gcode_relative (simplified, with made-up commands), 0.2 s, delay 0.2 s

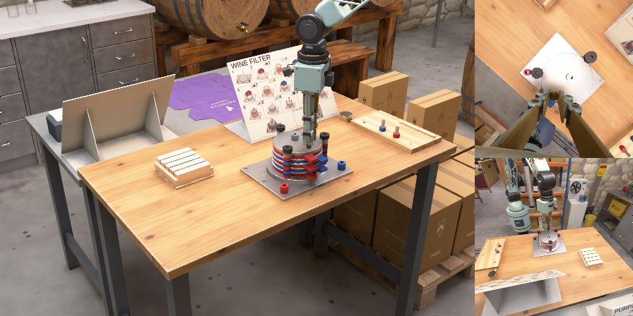R 688 321 138, 0 0 -100, 57 -82 0, 23. Camera -432 1355 899, 72 -49 -48, -57 -82 -2

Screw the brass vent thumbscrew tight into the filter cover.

G91 G1 X-0.2 Y0.5 Z0.0 A0.0 B0.0 C0.0 S38.2
